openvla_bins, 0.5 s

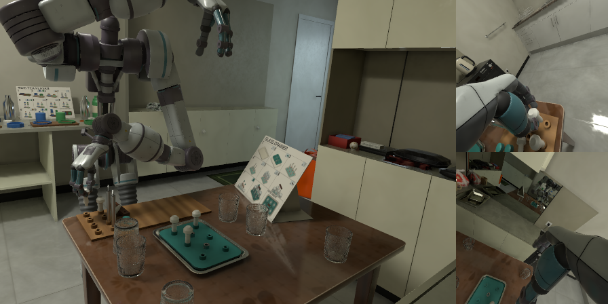R -44 -277 888, -7 97 24, 53 24 -81, 119, tips 21 -14 152, 30 130 154, 6 130 155. L -515 136 1188, -6 96 26, 20 -24 95, 20, tips 21 -38 153, 34 -79 155, 9 -78 154. Base. Camera 572, 7 -97 -24

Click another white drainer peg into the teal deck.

128 128 128 128 128 128 255 128 128 128 128 128 128 128 128 128 174 80 72 127 128 129 10 129 124 126 127 130 127 127 131 127 128 128 128
